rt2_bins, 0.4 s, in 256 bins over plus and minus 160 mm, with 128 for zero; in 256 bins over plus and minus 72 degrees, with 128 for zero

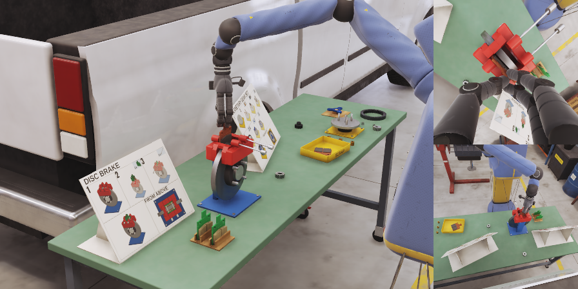R 860 -17 327, -8 11 -99, -72 68 14, 0, tips 0 -4 174, 15 10 178, -15 4 175. Base. Camera -343 1772 1125, 52 -76 -38, -82 -57 0

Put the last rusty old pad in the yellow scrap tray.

0 127 129 171 128 128 128 255 128 128 129 128 128 128 128 128 128 128 128 128
